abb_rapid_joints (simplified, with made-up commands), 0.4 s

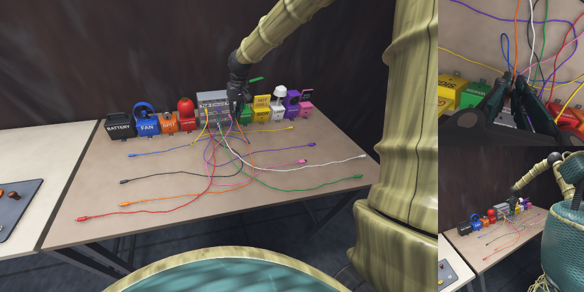R joints 144 15 12 101 -28 -44 22, 768 -237 136, 6 0 -100, 3 100 0, 11. Torso joints 558. Base. Head -13 44. Camera 129 -18 590, 70 -16 -70, -22 -98 0
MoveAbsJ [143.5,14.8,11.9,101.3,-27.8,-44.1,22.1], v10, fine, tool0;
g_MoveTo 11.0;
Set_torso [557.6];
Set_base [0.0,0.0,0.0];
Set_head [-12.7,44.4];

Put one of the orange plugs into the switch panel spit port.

MoveAbsJ [140.4,14.6,13.2,95.7,-27.5,-46.6,21.1], v100, fine, tool0;
g_MoveTo 0.1;
Set_base [-0.2,0.0,0.0];
